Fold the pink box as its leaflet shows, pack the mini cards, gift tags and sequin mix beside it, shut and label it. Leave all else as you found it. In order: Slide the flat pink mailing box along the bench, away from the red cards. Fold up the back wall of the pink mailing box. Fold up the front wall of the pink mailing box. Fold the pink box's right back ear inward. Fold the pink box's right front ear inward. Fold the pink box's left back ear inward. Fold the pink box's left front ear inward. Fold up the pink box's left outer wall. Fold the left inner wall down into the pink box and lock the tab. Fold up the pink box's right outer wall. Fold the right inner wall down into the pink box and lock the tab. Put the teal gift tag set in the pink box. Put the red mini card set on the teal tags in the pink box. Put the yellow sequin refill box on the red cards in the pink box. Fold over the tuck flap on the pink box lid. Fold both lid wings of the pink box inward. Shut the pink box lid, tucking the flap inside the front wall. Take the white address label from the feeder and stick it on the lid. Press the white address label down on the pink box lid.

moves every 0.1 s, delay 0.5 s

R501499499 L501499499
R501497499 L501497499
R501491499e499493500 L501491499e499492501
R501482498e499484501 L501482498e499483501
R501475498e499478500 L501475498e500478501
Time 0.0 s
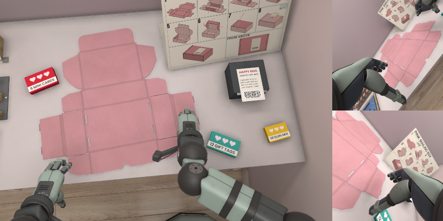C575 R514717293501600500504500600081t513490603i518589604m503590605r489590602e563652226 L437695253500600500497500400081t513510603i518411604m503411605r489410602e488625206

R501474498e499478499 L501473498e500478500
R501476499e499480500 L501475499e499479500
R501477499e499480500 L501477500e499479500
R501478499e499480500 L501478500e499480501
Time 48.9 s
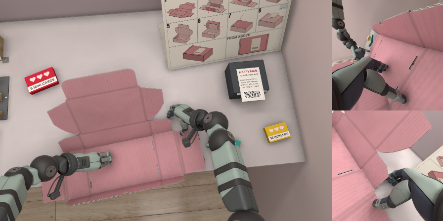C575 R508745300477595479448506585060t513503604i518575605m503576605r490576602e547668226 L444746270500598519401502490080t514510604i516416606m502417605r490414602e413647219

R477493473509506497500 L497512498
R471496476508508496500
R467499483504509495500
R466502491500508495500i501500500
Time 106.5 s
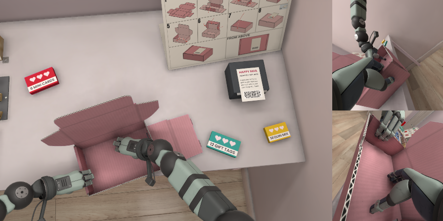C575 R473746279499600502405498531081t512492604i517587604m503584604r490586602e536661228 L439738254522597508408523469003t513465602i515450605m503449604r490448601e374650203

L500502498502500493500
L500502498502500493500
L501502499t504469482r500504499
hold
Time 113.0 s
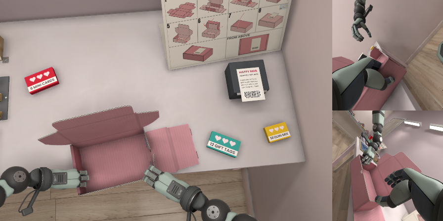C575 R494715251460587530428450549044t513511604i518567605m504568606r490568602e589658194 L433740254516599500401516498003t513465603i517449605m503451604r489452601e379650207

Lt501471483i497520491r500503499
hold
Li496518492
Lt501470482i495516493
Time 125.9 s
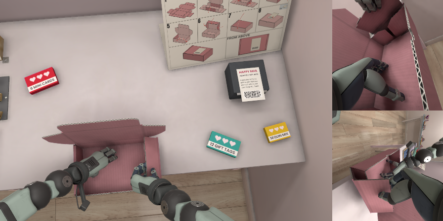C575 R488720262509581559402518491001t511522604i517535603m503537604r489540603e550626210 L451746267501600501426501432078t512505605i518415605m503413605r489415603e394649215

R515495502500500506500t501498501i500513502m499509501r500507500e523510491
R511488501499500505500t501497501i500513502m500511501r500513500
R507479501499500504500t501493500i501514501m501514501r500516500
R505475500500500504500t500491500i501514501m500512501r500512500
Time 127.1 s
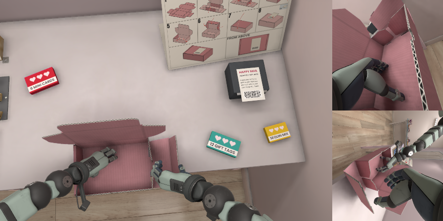C575 R504711263494582557400499491046t512506605i518566605m503565605r490565603e570630199 L451746267501600501426501432078t512505604i518415605m503413605r489415603e394649215

R528499497489508505500t500505500
R531501496487509506500t500501500i500499500m500500501
R531505497486510506500t501508499i500495499m500498500
R529510499486510505500t500501500i500499500m500499500
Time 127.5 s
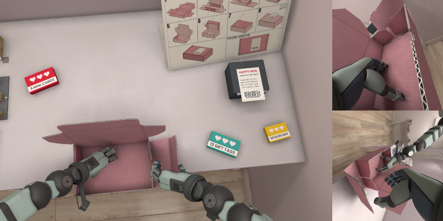C575 R504712263495583556400499492046t512509605i518567605m503567605r490567603e571630199 L451746268501600501426501432078t512506604i518415605m503413605r489415603e394649215

R524516500487509505500t500503500i500499500
R519522501487509505500t500499500i500502500
R513526501487509505500
R505529500487509506500i500501500
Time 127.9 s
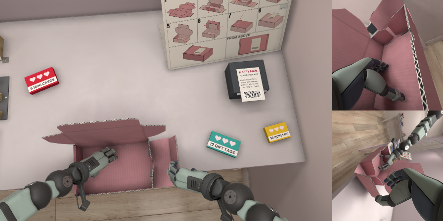C575 R517713261493591541401490506038t513513604i518563605m503564606r490564603e578633193 L451746267501600501426501432078t512506604i518415605m503413605r489415603e394649215

R499531500487509506500
R496531500487509506500
R495531500490508504500e498522514
R494532499495504502500
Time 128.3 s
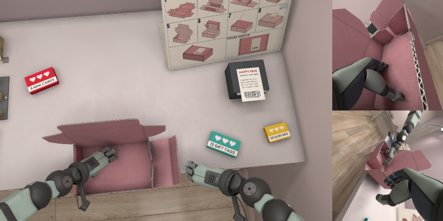C575 R526722261490597524404485522035t513515604i518563605m503563605r490564603e581639194 L451746267501600501426501432079t512506604i518415605m503414605r489415603e394649215

R487525498500500502500
R470510497503497505500
R464499497503496508500
R475496498503495509500
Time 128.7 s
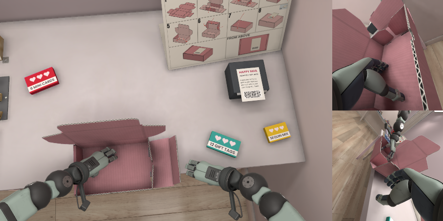C575 R525735260484598508409483537036t513515604i518563605m503563605r490564603e581648201 L451746268501600501426501432079t512506604i518415605m503414605r489415603e394649215

R488497499503495509500m500501500
R493497500503495509500
R493497499503495509500
R492497500503495509500i500501500
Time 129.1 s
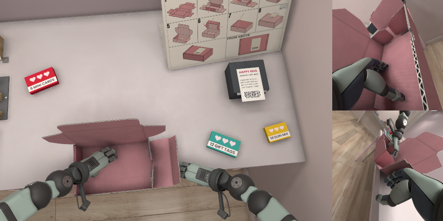C575 R515741259477597508409476535036t513515604i518563605m503563605r490564603e578653205 L451746268501600501426501432079t512506604i518415605m503414605r489415603e394649215

R492497500503496509500
R493497500503496509500
R493497500502495509500
R494498500502495509500
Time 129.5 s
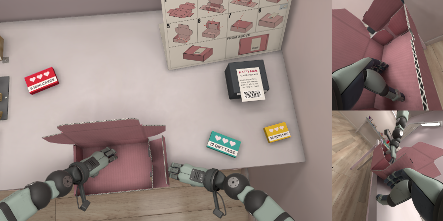C575 R511740259465593510411464528036t513515604i517563605m503564605r490564603e579657206 L451746268501600501426501432079t512506604i518415605m503414605r489415603e394649215

R493498500502495509500
R493498501502495509500m501501500
R493498501501495509500
R493498500501496509500
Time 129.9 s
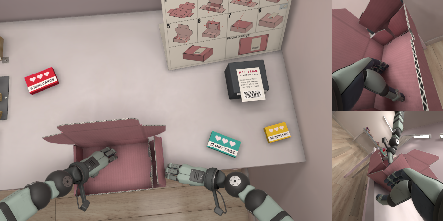C575 R508738259451586511416450519036t513515604i517563605m503563605r490564603e579664207 L451746268501600501426501432079t512506604i518415605m503414605r489415603e394649215

R493498500501496509500m500502500
R492498501501495509500m500502501
R492497501501495509500
R492495501501495510500i501502501
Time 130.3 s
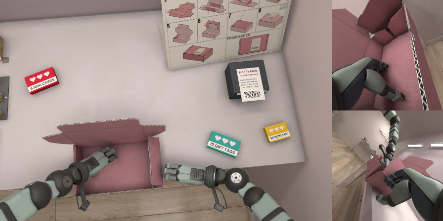C575 R505737260439579509422438512035t513515604i517563605m504563605r490564603e578671208 L451746268501600501426501432079t512506604i518415605m503414605r489415603e394649215

R491493501501495511500i501503501
R490492502500496510500
R488491501500496509500t500497500i500507500m500502499r500503500
R483490499500495507500i500507500
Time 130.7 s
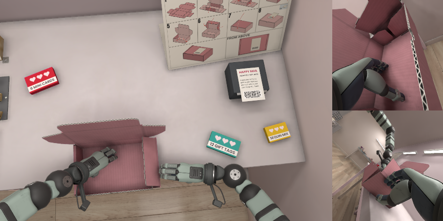C575 R502736260428569506431428506035t513515604i517562605m504564605r490564603e576680209 L451746268501600501426501432079t512506604i518415605m503414605r489415603e394649215

R481490499500496503500
R483493499500497499500t500498500i500505500m500502500r500502500
R487495499500498496500t500497501i500503500m500503501r500503500
R488496499500498495500t500497500i499500500m499504501
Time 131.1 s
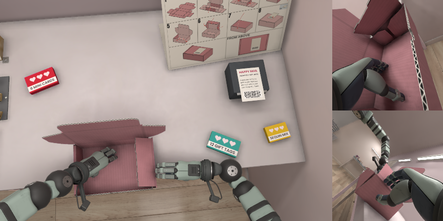C575 R498732261418558501442418501038t513515604i518564606m504565606r490564603e572689210 L451746268501600501426501432079t512506604i518415605m503414605r489415603e394649215

R490497500500498495500
Ri500498500
Rt500501500
hold
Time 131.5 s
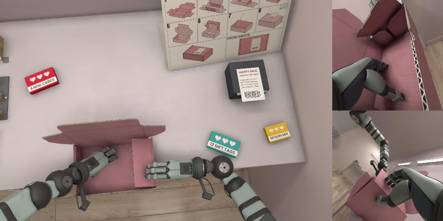C575 R492729260418557497443418498045t513511604i518571606m504567605r490568603e569688213 L451746268501600501426501432079t512506604i518415605m503414605r489415603e394649215

Rt500502500
R498500499
R497500499500500499500m501499500
R495501499501499496500
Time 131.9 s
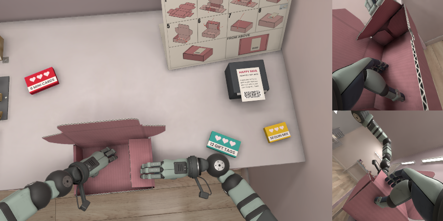C575 R490729260421561495440420497048t513509604i518569606m503570606r490569603e568685214 L451746268501600501426501432079t512506604i518415605m503414605r489415603e394649215

R494503499501498491500m501499499
R494505500501498488500
R495506500501498486500
R495506500501498487500
R496506500501498489500
R496507500501498490500
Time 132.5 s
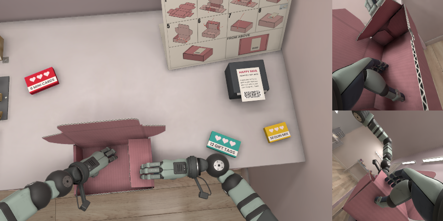C575 R489729260423564495437423496048t513509604i518569606m504570606r490569603e567681215 L451746268501600501426501432079t512506604i518415605m503414605r489415603e394649215

R496507500501498490500m499500501
R497505500501498492500t499500501
R498503500i499500500
Rm500499500
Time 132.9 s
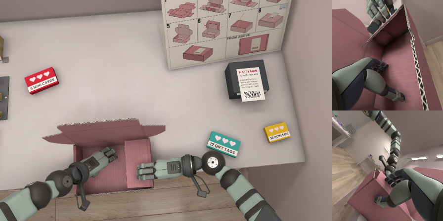C575 R488732260436577494424436493047t513510604i518569606m504570605r490569603e564672218 L451746268501600501426501432079t512506604i518415605m503414605r489415603e394649215

hold
Rt500502500i500499500r500498500
R499501500500500498500t501506499i500496500m500498500r500496500
R499503500501500494500
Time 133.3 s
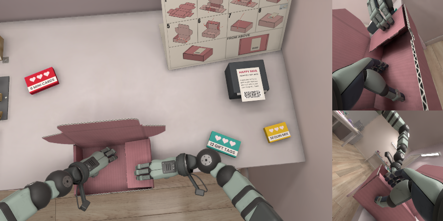C575 R487734260446584494417446489048t513509605i518569605m503570605r490569603e561667220 L451746268501600501426501432079t512506604i518415605m503414605r489415603e394649215

R500504500501500491500i500495500m500497500r500496500
R500505500501500490500t500505499i500494499m500495499r500495500e494487502
R500506500501500489500t500505499i500494499m500495499r500497499
R501506500501500490500i500493499m500495499
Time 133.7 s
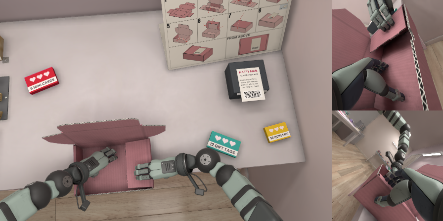C575 R487734260446584494417446489048t512509605i517570605m503570605r490569603e561667220 L451746268501600501426501432079t512506604i518415605m503414605r489415603e394649215

R502506500501500490500t500504500m500496500r500498500
R503506500501500490500t500504500r500499500
R503506500501501491500i500496500
R503505500501501493500r500499500
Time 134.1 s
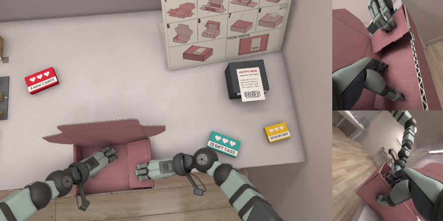C575 R488736260457590495411457488040t513515604i517567605m503567605r490564603e558661221 L451746267501600501426501432078t512505604i518415605m503413605r489415603e394649215

R503504500501500495500t500504500i500494500m500496500
R503504500500500496500t500505499i500493499
R502503500500500497500t501506499i500493499m500495499r500499500
Rt501507498i500492499m500495499r500499500
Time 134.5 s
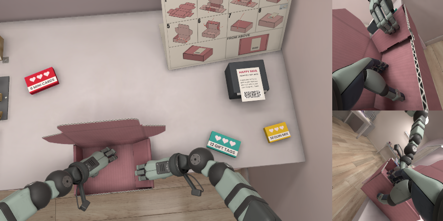C575 R489738260470595496405470488032t513519604i517564605m503564605r490563602e555655222 L451746267501600501426501432078t512505604i518415605m503413605r489415603e394649215

R500500500t501506498i500492499m500495499r500498500
R500500500t500506499i500492499
R500499500500501502500t500506499i500491499m500495500r500498500
R501498500499501506500t500508498i500491498m500495499r500498500
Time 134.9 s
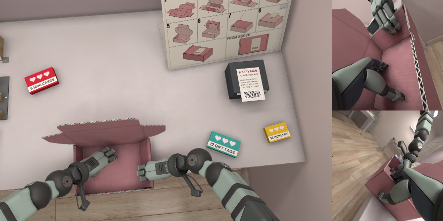C575 R490739260477597497404477488025t513523603i517561605m503561605r490562602e553653222 L451746267501600501426501432078t512505604i518415605m503413605r489415603e394649215

R502497501499501507500t501510497i500490498m501494499
R502496501500501504500t501512496i500489497m501494498r500498500
R501495500t501513496i500488497m500493498r500498499
R500494500t501513496i499487497r500497499
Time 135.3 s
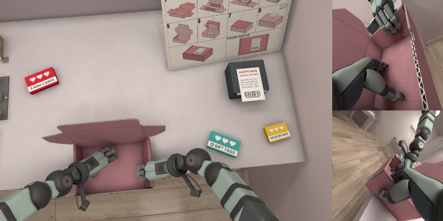C575 R490739260477597497403477488018t513528602i517558605m503559605r490560602e553653222 L451746267501600501426501432078t512505604i518415605m503413605r489415603e394649215

Rt502515495m500492498
Rt502517494i499486496
Rt502519492i500485495m501492497r500499500
Rt502520492i500484495m501491497
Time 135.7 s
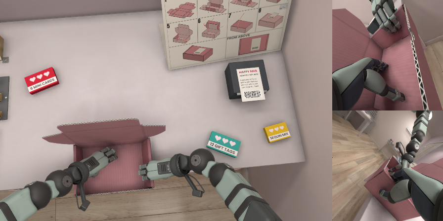C575 R490739260471596497405471489016t513529603i518557605m504557605r490558602e556655221 L451746268501600501426501432079t512506604i518415605m503413605r489415603e394649215

Rt502521491m500490497
R500496500t503522490i499483494r500498500
R500493500
R500492500t503524489i499482494m501490496
Rt503526487i499481493m501488495r500498500
hold
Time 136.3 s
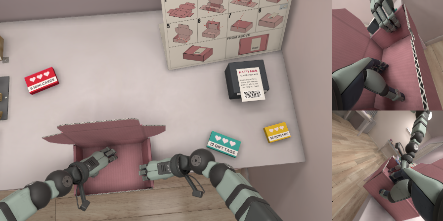C575 R490738260471596497405471489014t513529603i518556606m503556606r490557602e556654221 L451746268501600501426501432079t513506604i518415605m503413605r489415603e394649215

Rt504528486i499480492m501488495r500497500
hold
Rt504530484i499479492m501487495r500497499
Rt504531483i498478491r500496499
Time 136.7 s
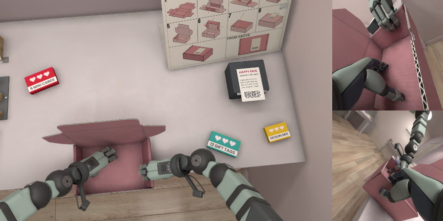C575 R490737260471596497405471489012t514530603i518554606m504554606r490555602e556653221 L451746268501600501426501432079t513506604i518415605m503414605r489415603e394649215

R500500500500500499500t504532482m500487494
R500506500500500496500t504533481i499478490
R499511500501500493500
R499513501501501491500
R499515501500501489500
R499517501500501488500i504477491r501495499
R500519500500502488500
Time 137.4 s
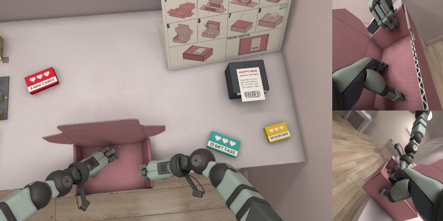C575 R490737260473596497405472489011t513530603i514553605m504554606r489554602e555653221 L451746267501600501426501432078t512505604i518415605m503413605r489415603e394649215

R501520500499502490500
R502519500498502495500
R504514500497501503500
R504511500497501507500
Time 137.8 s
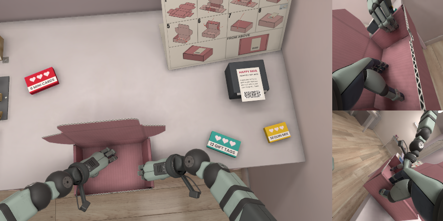C575 R490737260484599500402485488012t514529604i513553605m503553605r490553602e550648222 L451746267500600501426501432078t511505605i518415605m502413605r489415603e395650216

hold
R502511500r500495498
hold
hold
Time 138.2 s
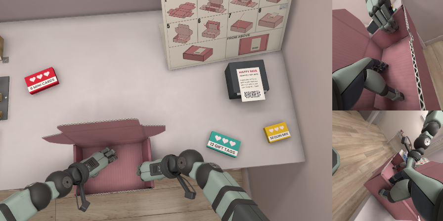C575 R489737260488599500401488488012t514528604i513552605m503553604r490552602e548647222 L451746267500600501426501432078t512504605i518415605m502412605r489415603e395650216

Rt503531484i504479492m500488496r500496499 L497505494
Rt502526488i504482494m500490497 L497497491t501501500
Rt501523490i503484494m500491497r500497499 L498483493t501502500i500499500m501502501r500498500
Rt500520492i500486495m501492497 L499469497t500504499i500497499m501500500r500497500
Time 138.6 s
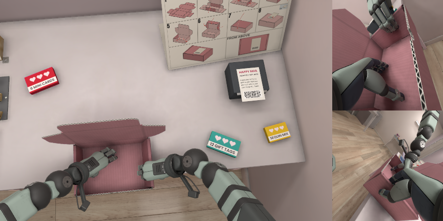C575 R490737260483599499402483488012t514528604i513553605m503553605r490553602e550649222 L451746267500600501426501432078t512505605i518415605m503413605r489415603e395650215

Rt499518494i500487496 L499462498501502499500t500504499i500496499m501497500r500496500
Rt499517494i500488496m501493497r500498499 L499462497502505497500t500504499m500497500
Rt499516495i500489497m500493498 L497463498503509495500e482487484
Rt499515495m500494498 L498467498504512493500
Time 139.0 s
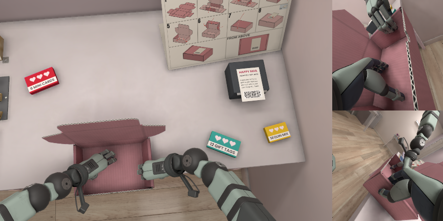C575 R490737261483599499402483488012t516528604i517553606m503553605r490553602e550648222 L450743265500600500426500432079t513506605i518415605m503413605r489414603e393646214

Ri500490497r500499500 L508477496504513492500
Rt499515495 L520489495504513492500
Rm500495499 L529502499504513493500
L533509505505512493500
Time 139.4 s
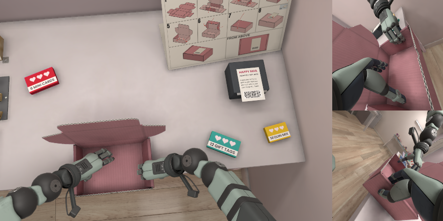C575 R489737261483599499402483488013t516527604i517553605m504553605r490553602e550649222 L449727264504600503422505438081t513510603i518411604m503411606r489410603e388638208

Rt499514496 L534511510504511493500
Ri500490497 L534511513504510494500
Rm500494498 L533513512502507496500
L528514509
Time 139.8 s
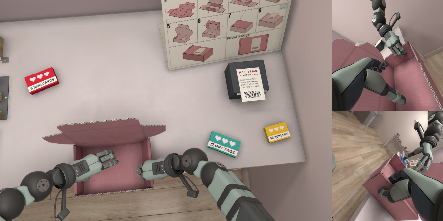C575 R489737261484599500402484489014t515527604i517553606m503553605r490553602e550649222 L457721263516598507413518455081t513511603i518411604m503410606r489410603e386639207

L517509505
L506503501
hold
hold
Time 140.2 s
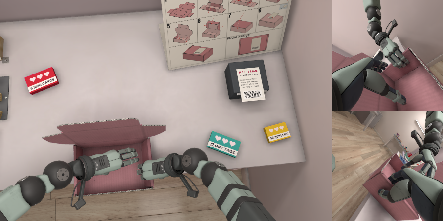C575 R489738261483599499402484489014t515527604i517553606m503553606r490553602e550649222 L471726268526596509409527468081t513511603i518411604m503410606r489410603e395648215

L499500500
hold
L499501501
Rt501514495 L499501502
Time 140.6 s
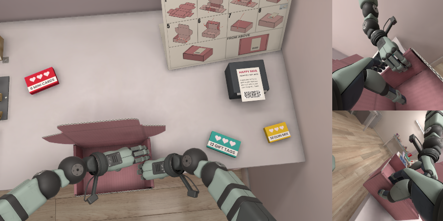C575 R489738261483599499402483489014t515527604i517553606m503553605r490553602e550649222 L476729269526596509409528469081t513511603i518411604m503410606r489410603e399651217

hold
hold
hold
L500506500
L500511500
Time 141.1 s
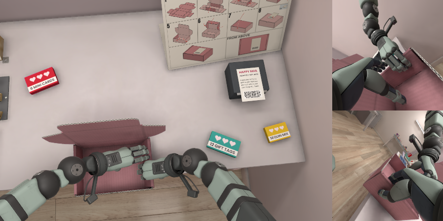C575 R489738261483599499402483489014t515527604i517553606m503553605r490553602e550649222 L475729270526596509409528468081t513511603i518411604m503410606r489410603e399651217

L500513500
L500511501
L499509501
hold
L500507500m499502501
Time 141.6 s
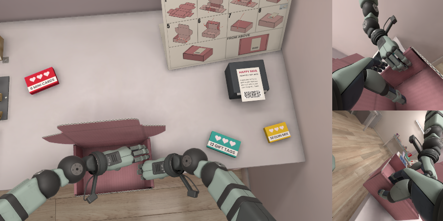C575 R489738261483599499402483489014t516527604i517553606m503553605r490553602e550649222 L475730270526596509409527468081t513511603i518411604m503410606r489410603e399653218

hold
L501507500m498503501
L500510500m498504501
L499512500m498504502
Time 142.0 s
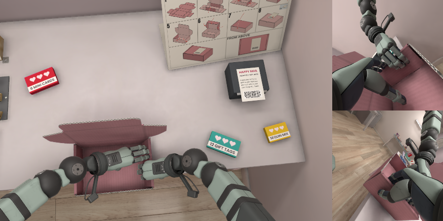C575 R489738261484599500402484489014t515526604i517553606m503553605r490553602e550649222 L475733270528596510410529469081t513511603i518411604m504408604r489410603e399655218

L498512500m498505502
L499512500m497507503
Lm497508503
Lm497509503
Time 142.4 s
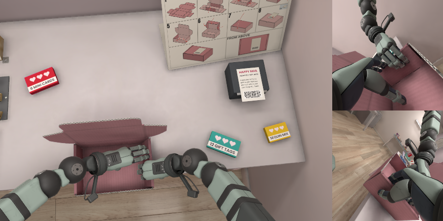C575 R490738261484599500402484489014t515526604i517553605m503553605r490553602e550649222 L475733270529595510410530469081t513511603i518411604m505408604r489410603e399655218

R502508498 L499509500m497510503
R501505499t502515495m500496499 L499498500i500502501m496511504
R499502499 L497488499497498505500t500498501i500503501m497510503r500502500e499486497
R500501499 L486488498496492507500t500497501i500503501m499506501r500504500
